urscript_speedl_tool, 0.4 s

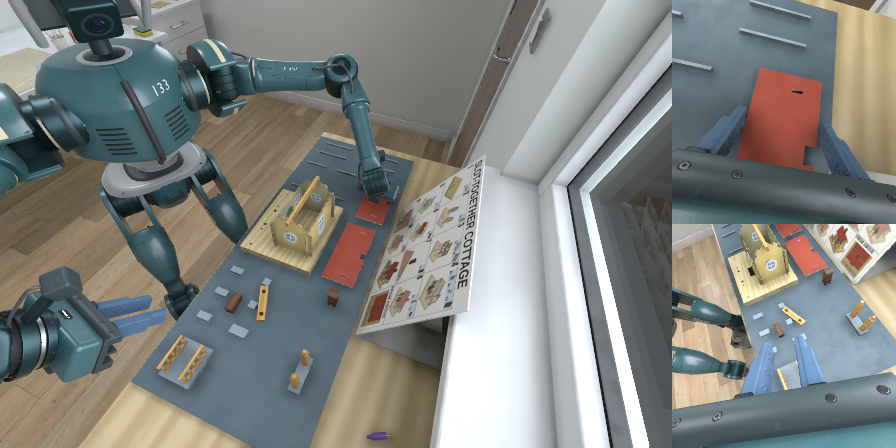R -253 429 188, 41 70 58, 82 -1 -57, 26. L 173 647 691, 25 74 63, 93 1 -37, 85. Base. Camera 679, 4 76 65, 100 -5 0

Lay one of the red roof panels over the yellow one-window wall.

speedl(in_tool([0.000, 0.000, 0.000, 0.00, 0.00, 0.00]), a=5) # right
rq_move(196) # right
speedl(in_tool([0.005, 0.000, -0.005, 0.00, 0.00, 0.00]), a=5) # left
rq_move(84) # left
set_base([0.000, 0.000, 0.000])
